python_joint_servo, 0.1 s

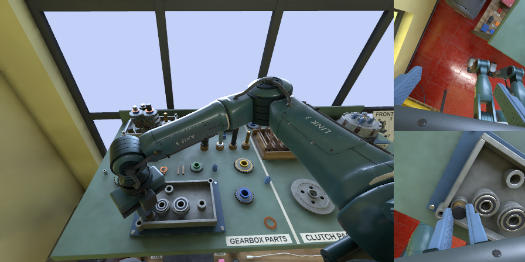R joints 91 13 -103 105 -93 77 -112, 362 18 53, 0 1 -100, 42 -91 0, 20. L joints 144 82 -117 120 111 -110 40, 319 368 270, -1 0 -100, 0 -100 0, 110. Torso joints 370. Base. Head -20 38. Camera 110 -30 491, 74 -27 -61, -34 -94 0
right.servo_j([1.584, 0.220, -1.790, 1.837, -1.619, 1.352, -1.948])
right.gripper.move(0.020)
left.servo_j([2.519, 1.425, -2.039, 2.090, 1.932, -1.918, 0.697])
left.gripper.move(0.110)
torso.move(0.370)
base.move(0.000, 0.000, 0.000)
head.move(-0.350, 0.659)

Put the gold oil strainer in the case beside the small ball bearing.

right.servo_j([1.583, 0.211, -1.798, 1.831, -1.625, 1.356, -1.997])
right.gripper.move(0.000)
left.servo_j([2.519, 1.423, -2.039, 2.088, 1.932, -1.917, 0.697])
